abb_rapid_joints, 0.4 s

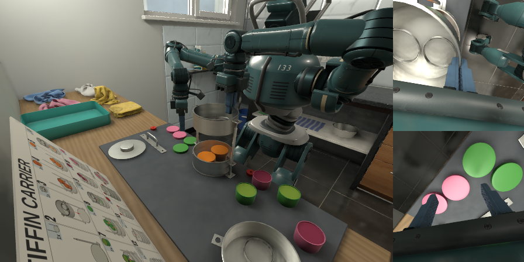R joints 115 57 -119 124 -82 77 -83, 369 -227 76, 0 0 -100, 56 83 0, 77. L joints 119 18 -94 109 -62 86 -2, 335 3 205, 0 0 -100, -100 2 0, 3. Torso joints 345. Base. Camera 815 368 433, -59 -66 -47, -75 66 1
T_ROB_R: MoveAbsJ [115.3,57.2,-118.6,124.5,-82.4,76.7,-82.7], vmax, fine, tool0;
T_ROB_R: g_MoveTo 77.2;
T_ROB_L: MoveAbsJ [119.0,17.6,-94.2,109.1,-62.4,85.6,-1.5], vmax, fine, tool0;
T_ROB_L: g_MoveTo 2.8;
Set_torso [345.5];
Set_base [0.0,0.0,0.0];

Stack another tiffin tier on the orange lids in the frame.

T_ROB_L: MoveAbsJ [118.1,17.6,-94.8,110.0,-63.7,84.6,-1.4], vmax, fine, tool0;
T_ROB_L: g_MoveTo 0.0;
Set_base [-0.1,0.2,0.0];
